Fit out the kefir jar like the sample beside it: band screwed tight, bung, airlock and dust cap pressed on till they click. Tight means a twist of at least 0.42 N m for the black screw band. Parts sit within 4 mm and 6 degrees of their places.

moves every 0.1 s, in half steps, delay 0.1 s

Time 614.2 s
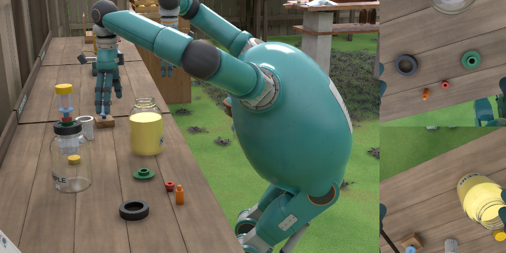C519 R482598679500600500484500401126t500425646i512574647m488574647e497554750 L445598580500600500516500599126t500575645i512426647m488426647e505563543

hold
B501498503
B503495511
B506489522
B509484532
B512479542
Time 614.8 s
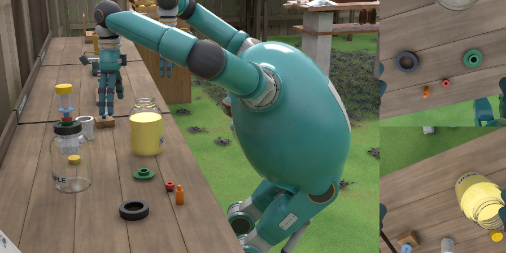C519 R480598677500600500489500401126t500425646i512574647m488574647e493554750 L447598578500600500511500599126t500575645i512426647m488426647e508563543

B515475551
B517471558
B519469563
B520467567
B521466570
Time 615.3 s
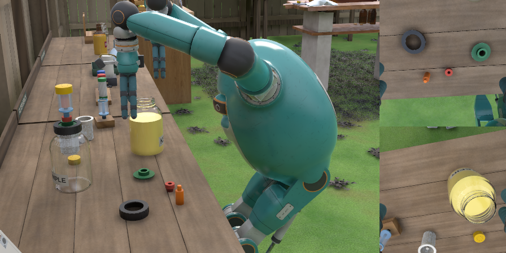C519 R471598674500600500510500401126t500425646i512574647m488574647e470554748 L460598569500600500490500599126t500575645i512426647m488426647e526563548

B521466570
B521467569
B520468566
B518470562
B516473556
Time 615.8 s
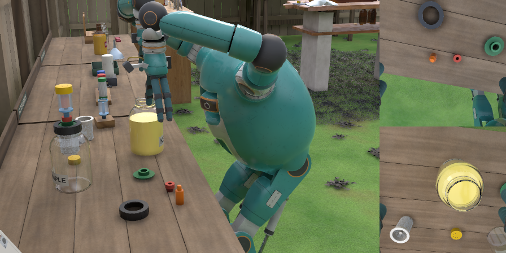C519 R461599666500600500536500407126t500425646i512574647m488574647e441554737 L478598562500600500464500593126t500575645i512426647m488426647e548563559

B514476548
B512481539
B509486530
B505490520
B502495509
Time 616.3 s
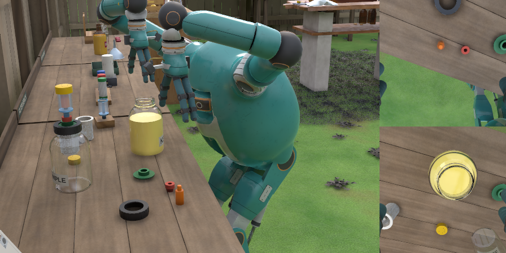C519 R456599660500600500550500414126t500425646i512574647m488574647e424554726 L489598560500600500450500587126t500575645i512426647m488426647e560563569

hold
hold
hold
hold
hold
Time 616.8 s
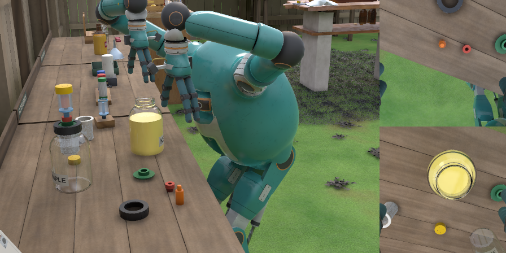C519 R456599659500600500551500414126t500425646i512574647m488574647e422554725 L490598560500600500449500586126t500575645i512426647m488426647e561563570

R483510510t500506500i500494500m500494500
R463524517t500512500i500488500m500488500
R442536527t500511500i500489500m500489500
R429542535t500509499i500490499m500490499
R422546538t500507500i500489500m500489500
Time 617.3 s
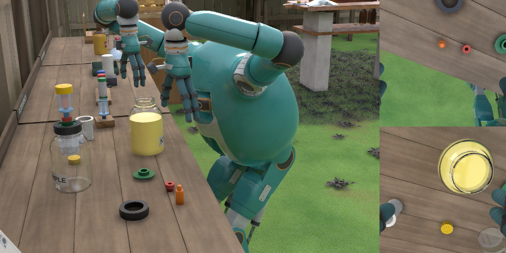C519 R447604664500600500551500414109t500436646i512562647m488562647e419558730 L490598560500600500449500586126t500575645i512426647m488426647e561563570

R422548538t500506500i500489500m500489500e482530560
R422548538t500506500i500489500m500489500
R422548538t500506500i500496500m500496500
R420548538t500507500i500496500m500496500
R420548538t500504500i500499500m500499500
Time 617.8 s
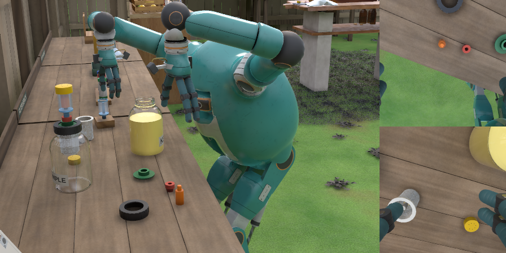C519 R425618675501600500551500414086t500446646i512549647m488549647e413568747 L490598560500600500449500586126t500575645i512426647m488426647e561563570

R422548538t500503501i500493500m500493500
R423548536t500500499i500498500m500498500
R427548535t500501500
R438548530t500513499i500492499m500492499e501518526
R461544519t500503500i500501500m500501500e500512514
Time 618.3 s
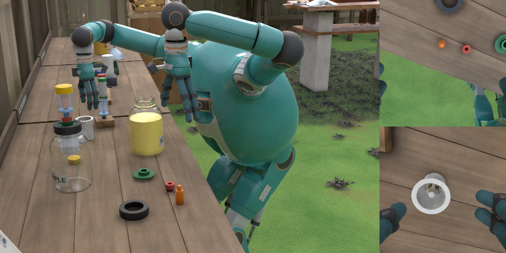C519 R404631685501600500551500414079t500450646i512545647m488545647e412577758 L490598560500600500449500586126t500575645i512426647m488426647e561563570

R483538508
R496522501
hold
R500500500
hold
R500502500
R502516502500500502500
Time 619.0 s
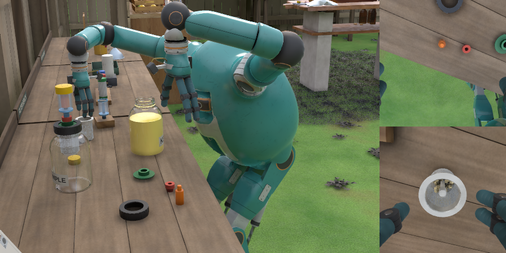C519 R400638686500600500551500414076t500453646i512546647m488546647e412579760 L490598560500600500449500586126t500575645i512426647m488426647e561563570

R503532504
R501532504
R500524502t500503500i500496500m500496500
R500516500t500504500i500495500m500495500
hold
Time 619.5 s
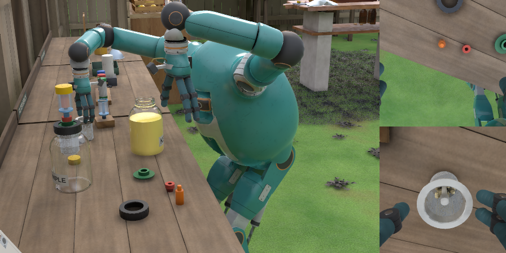C519 R400644687499600500551500414076t500453646i512545647m488545647e412582761 L490598560500600500449500586126t500575645i512426647m488426647e561563570

Rt500504500i500495500m500495500
Rt500504500i500495500m500495500
Rt500504500i500495500m500495500
Rt500505500i500495500m500495500
Rt500501500i500495500m500495500
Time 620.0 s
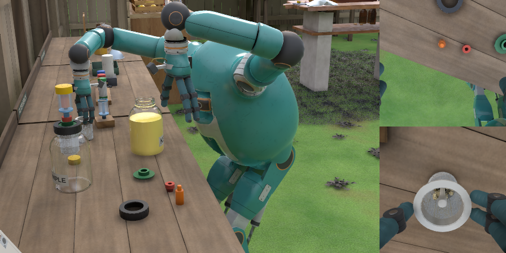C519 R400645687500600500551500414062t500459646i512538647m488538647e411582761 L490598560500600500449500586126t500575645i512426647m488426647e561563570

Rt500502500i500499500m500499500
Rt500505499i500497499m500497499
R500498500
R500480500t500506499
R500456500500498500500m500496500
R502428500500496500500i500496500
R502408498500494500500e509462495
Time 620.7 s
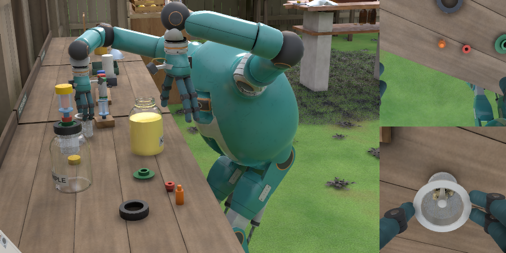C519 R400640687500600500552500414060t500460645i512537646m488537646e412581761 L490598560500600500449500586126t500575645i512426647m488426647e561563570

R506398489500494500500e508458485
R515402478500492500500e504462468
R528414455500490500500e501466448
R541430435500490500500e501468432
R549450420500492500500e502472420
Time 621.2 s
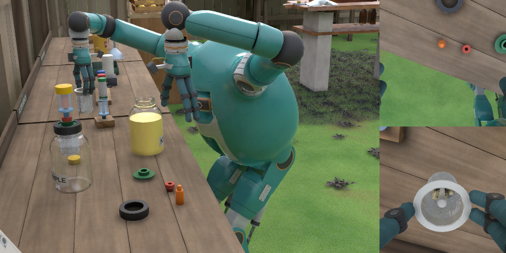C519 R404615682499600499558500418060t500460645i512537647m488537647e413571755 L490598560500600500449500586126t500575645i512426647m488426647e561563570

R556462414500494500500e505476414
R567468422500492500500e510476421
R577470433500492500500e515476429
R587470449500492500500e518476442
R594470462500492500500e520474452
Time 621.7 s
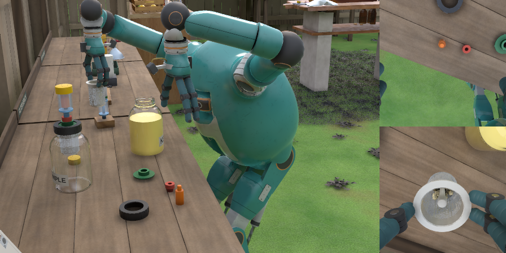C519 R421604661499600500564500423060t500460645i512537647m488537647e416563733 L490598560500600500449500586126t500575645i512426647m488426647e561563570

R600472475500492500500e523470461
R603474487500492498500
R601472497498492498500
R595476502500492500500
R574482504500494500500
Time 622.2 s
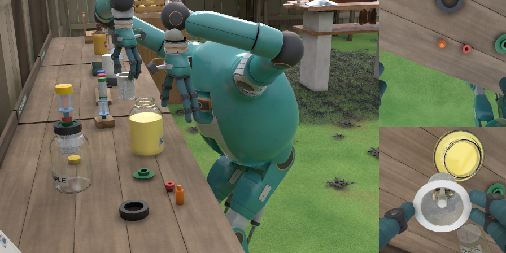C519 R448596655499600500569500428060t500460645i512537647m488537647e422556722 L490598560500600500449500586126t500575645i512426647m488426647e561563570

R550486501
R524494501500498498500
R506498501
hold
hold
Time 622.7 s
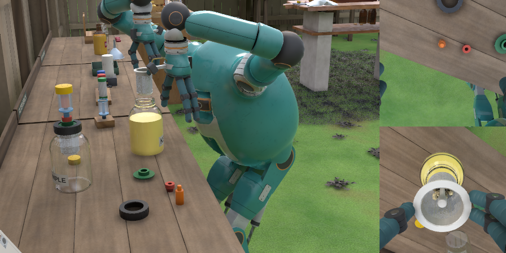C519 R460593655499600500572500430060t500460645i512537647m488537647e425553719 L490598560500600500449500586126t500575645i512426647m488426647e561563570

R498520500e497502506
R496540499
R496552501
R498556500
R500560500
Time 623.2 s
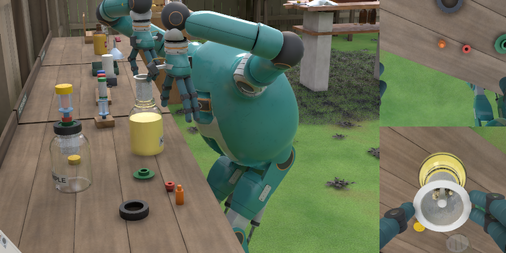C519 R460600655500600500572500430060t500460645i512537647m488537647e423555719 L490598560500600500449500586126t500575645i512426647m488426647e561563570

R500558500
R500550500
R500542500e492514499
R500530498
R500520500
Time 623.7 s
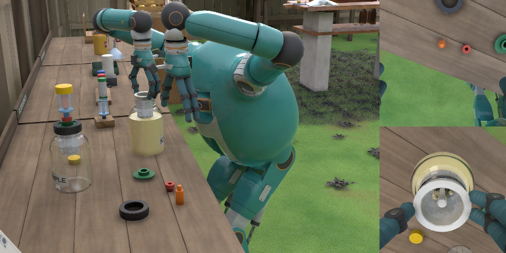C519 R460615655500600500572500430060t500460645i512537647m488537647e420562718 L490598560500600500449500586126t500575645i512426647m488426647e561563570

R500512500
hold
hold
Rt500502500i500498500m500498500 L490514513t500492500i500509500m500509500
R498498498t500501500i500499500m500501500 L480532530t500488500i500512500m500512500e493510495
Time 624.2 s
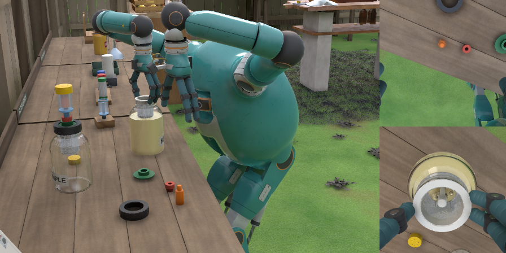C519 R460617655500600500572500430060t500460645i512537647m488537647e420563718 L490598560500600500449500586126t500575645i512426647m488426647e561563570

Rt500499500i500502500m500502500 L470550542t500489500i500511500m500511500
R498496498t500497500i500503500m500503500 L463560552t500491499i500511499m500511499
R500480500t500496500i500504500m500505500 L460564557t500493500i500511500m500511500
R498462502t500499500i500501500m500501500 L460568561t500494500i500511500m500511500
R491454509t500492500i500509500m500509500 L460568561t500494500i500512500m500512500
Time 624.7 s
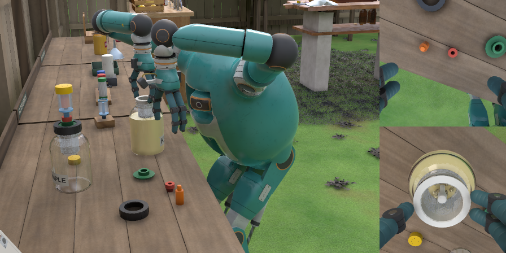C519 R460616655500600500572500430065t500457645i512540647m488540647e420562718 L482611572501600500449500586099t500560646i512444647m488444647e556564569

R477456519t500485500i500516500m500516500 L460568561t500493500i500512500m500512500
R453468536t500479501i500524500m500524500e489492553 L460568561t500493500i500512500m500512500e451494504
R431484551t500477500i500526499m500526499e482502574 L460568561500500502500t500492500i500512500m500512500
R419494562t500484500i500519499m500519499 L458566561t500491500i500512500m500512500
R417498564t500492500 L460566559t500491500i500506500m500506500
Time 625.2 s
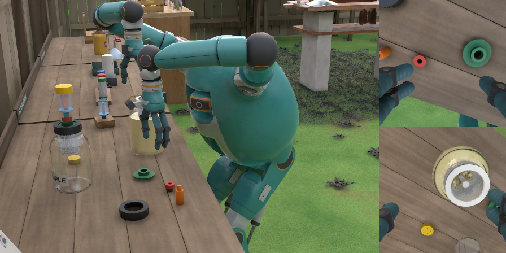C519 R450606663500600500572500430111t500436646i512563647m488563648e418560730 L471631589500600500449500586072t500550646i512461647m488461647e542563569

R419500562t500494499 L462568556t500491500i500505500m500505500
R420500560t500497499 L469566548t500490500i500504500m500504500
R420502560e499516572 L482554530t500489500
R420504560e503516571 L492540511t500494499i500506499m500506499
R424508559e506516565 L498522502t500497500i500501500m500501500
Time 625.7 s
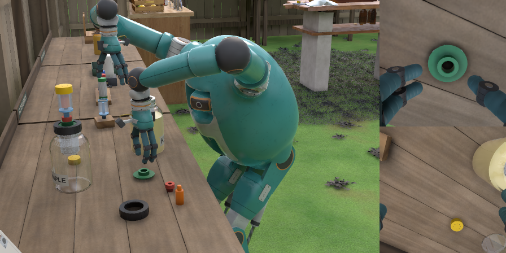C519 R427606680500600500572500430126t500425645i512574646m488574646e415566752 L462648603500600500449500586049t500536646i512470647m488470647e526566571

R430512553 L500506500t500494499i500504499m500504499
R449518538 Lt500498500i500498500m500498500
R471522522
R489514509
R498504502
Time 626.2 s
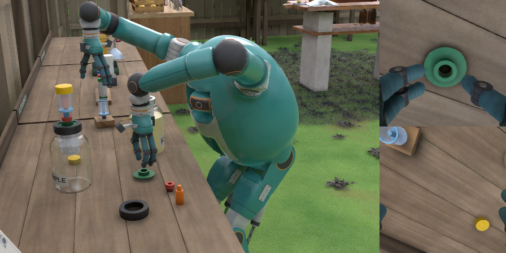C519 R411610692500600500572500430126t500425645i512574646m488574646e416570764 L462651603500600500449500586041t500530645i512471646m488471646e525568571

hold
hold
L499520508e490502503
L498540514e479510503
L499542510e482512502
L500532502t500496500i500504500m500504500
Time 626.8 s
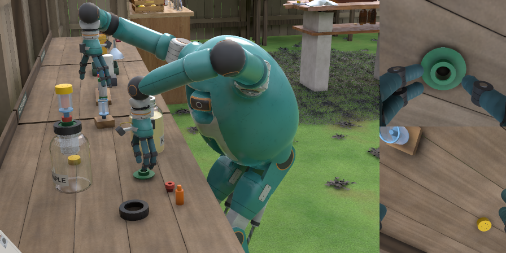C519 R411610692500600500572500430126t500425645i512574646m488574646e416570765 L462655605500600500449500586043t500531645i512470646m488470646e522568571

L500518500
L500508500t500495500i500504500m500504500
Lt500495500i500504500m500504500
Lt500496500i500504500m500504500
Lt500496500i500504500m500504500
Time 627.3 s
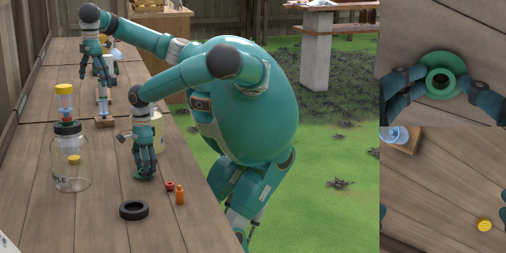C519 R411610692500600500572500430126t500425645i512574646m488574646e416570765 L462660605500600500449500586034t500525645i512475646m488475646e521570571

L500496500t500496500i500504500m500504500
L500480500500502500500t500501500i500501500m500504500
L500460500t500498499i500501500m500501500
L500436500500504500500t500494498i500504499m500503499
L500416502500508500500t500491498i500505499m500503499
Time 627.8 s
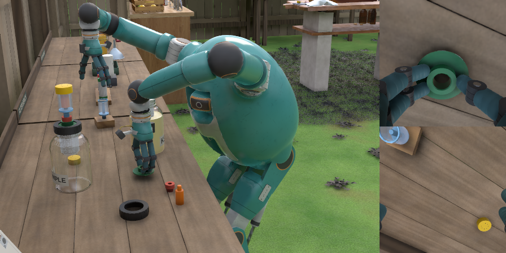C519 R411610692500600500572500430126t500425645i512574646m488574646e416570765 L462655605500600500450500586029t500524646i512477647m488478647e522569571

L499406506500508500500t500496499i500503499m500502499e521460511
L498402514500508500500t500496499i500503499m500503499
L498406532500508500500i500504499m500504499
L499416552500510498500t500494499i500505499m500505499
L497428570500510498500
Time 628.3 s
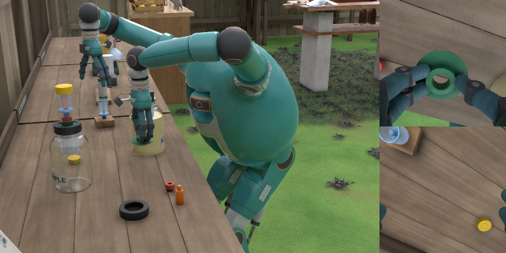C519 R411610692500600500572500430126t500425645i512574646m488574646e416570765 L462630608499600500456500590027t500522645i512478646m488478646e527559574

L495438582500510500500t500493498m500506499e471460537
L497446588500510500500i500506499e466460542
L498452593500510500500t500492497e459474539
L496458594502510500500m500506498e453484536
L496460592502508498500i500507498m500507498
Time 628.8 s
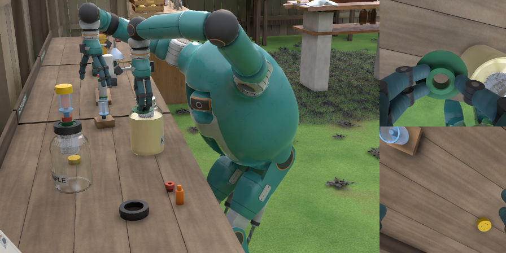C519 R411610692500600500572500430126t500425645i512574646m488574646e416570765 L461613631500600499465501594026t500521645i512478647m488478647e518550583

L496462590502508498500e454484544
L497464584500508500500e454492542
L498472564500506500500
L498480544502504500500
L499490522t500492498
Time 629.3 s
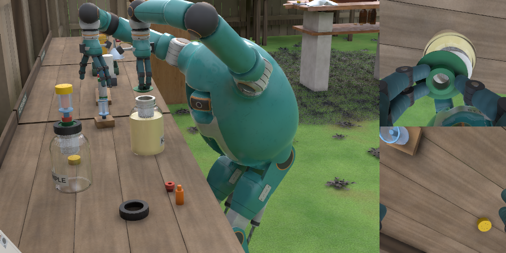C519 R411610692500600500572500430126t500425645i512574646m488574646e416570765 L460604653500600499473501596026t500521645i512478647m488478647e506546595

hold
hold
hold
hold
L504520503
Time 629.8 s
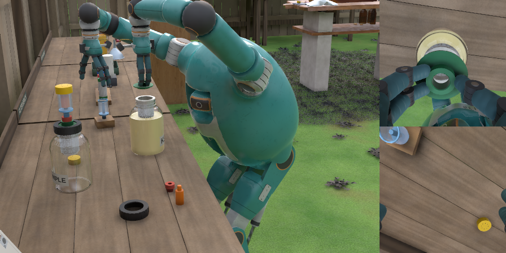C519 R411610692500600500572500430126t500425645i512574646m488574646e416570765 L460602656500600500473500596026t500521645i512478647m488478647e505545597

L506540503
L504540501
L502532500
L502526502
L500520502
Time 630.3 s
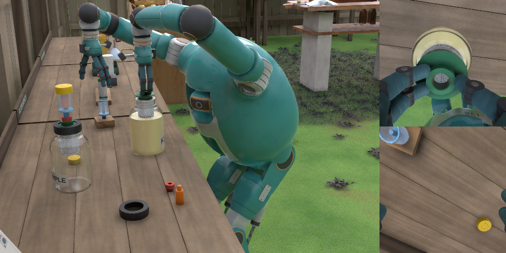C519 R411610692500600500572500430126t500425645i512574646m488574646e416570765 L461611657500600500473500596026t500521646i512478647m488478647e504548595

L500510500
hold
L500500500
hold
Lt500494498i500505499m500506499
Lt500498499i500502499m500502499
L500498500t500501500i500499500m500499500
Lt500502500i500498500m500498500
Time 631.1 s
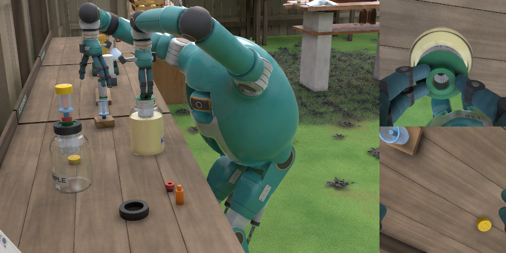C519 R411610692500600500572500430126t500425645i512574646m488574646e416570765 L461613657500600500473500596027t500522646i512478647m488478647e503549595

L500494500t500503500i500496500m500496500
L500478500t500504500i500495500m500495500
L501464496t500504500e513482506
L501468480498496500500t500511500i500490500m500489500e521484497
L501484464498488500500t500518500i500483500m500483500
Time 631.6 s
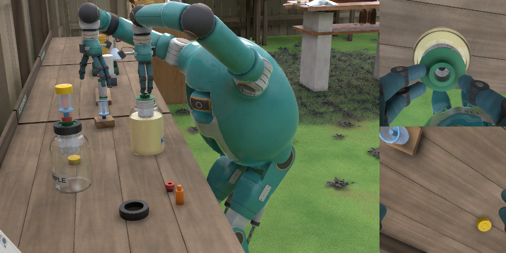C519 R411610692500600500572500430126t500425645i512574646m488574646e416570765 L461608656500600500473500596037t500527646i512473647m488473647e504547596

L501502448500472500500t500524500i500476500m500476500
L500516437500456500500i500482500m500482500
L499524427500446500500
L500528421500440500500
L502532409500438500500e545514462
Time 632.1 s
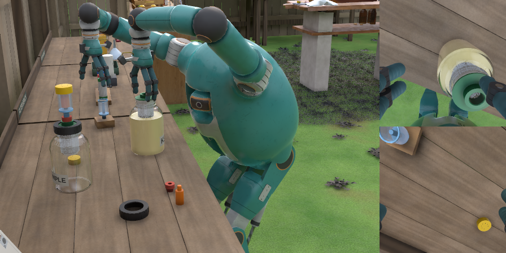C519 R411610692500600500572500430126t500425645i512574646m488574646e416570765 L461610640500600500440500580086t500552646i512449647m488449647e513548588

L501534401500438500500e547516464
L499536399500438500500
L501538397498440500500
L501536397498440500500
L501536399500440500500
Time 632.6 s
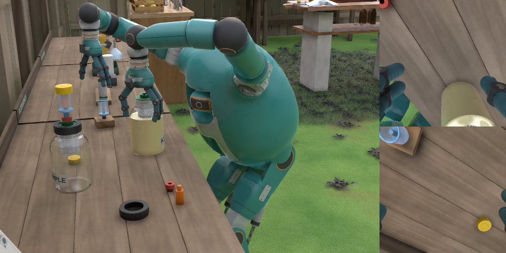C519 R411610692500600500572500430126t500425645i512574646m488574646e416570765 L461620612500600500405500533087t500552646i512449647m488448647e525554577

L501536399500440500500e531520480
L501536399498440500500e526518483
L501536397498440500500e522520485
L501538397498440500500e518522486
L501536399498440500500e511518489
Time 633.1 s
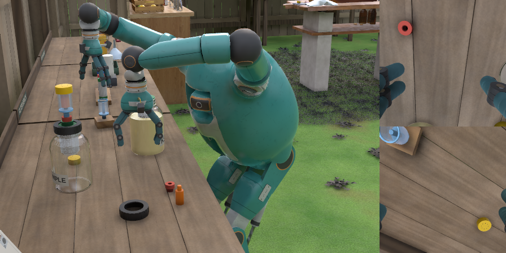C519 R411610692500600500572500430126t500425645i512574646m488574646e416570765 L461630584500600500403501475087t500552646i512449647m488448647e534561571

L501536399500440500500
L501536399500440500500
L501538399498440500500
L501538403498440502500
L501540413498446502500
